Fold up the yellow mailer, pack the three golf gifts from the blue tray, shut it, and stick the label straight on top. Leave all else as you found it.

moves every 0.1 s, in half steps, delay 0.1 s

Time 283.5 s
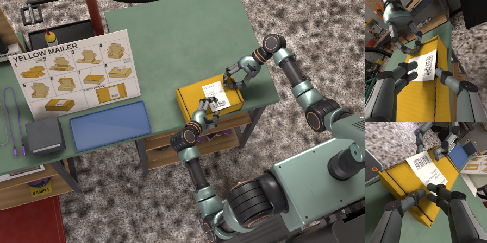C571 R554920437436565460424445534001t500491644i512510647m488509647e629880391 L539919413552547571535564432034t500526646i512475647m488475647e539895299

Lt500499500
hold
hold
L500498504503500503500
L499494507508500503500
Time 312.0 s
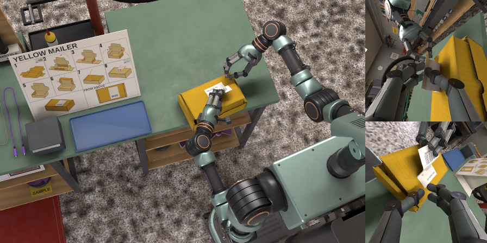C571 R554910443439566457421447531004t500488646i512510647m488510647e627875398 L543905420537523590527590466000t500505645i512492646m488495647e554895295

R501498497
hold
hold
R513492473500498500500 L504500498494500496500
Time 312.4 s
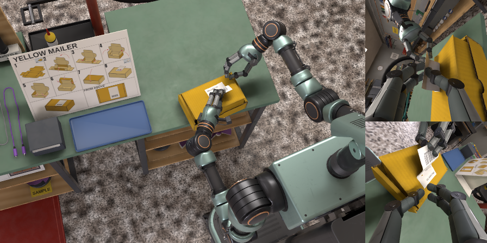C571 R554910443439566457421447531004t500488646i512510647m488510647e627875398 L543904420537523590527590466000t500505645i512492646m488495647e554895295

R522488450500496500500 L504502500486500493500
R526494437 L503500501482498492500
R522502443 L500500500481498491500
R513514460 L500500500480498489500t500481489
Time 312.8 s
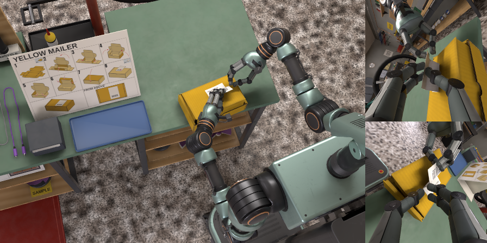C571 R558909432439566456421447530004t500488646i512510647m488510647e629883387 L544905420538531587533584456000t500505645i512492646m488495647e554896297

R507522475 L501502502478500490500
R504524488 L502502504484500492500
R502522495 L501504502489500494500
R504520498 L503506501491502495500
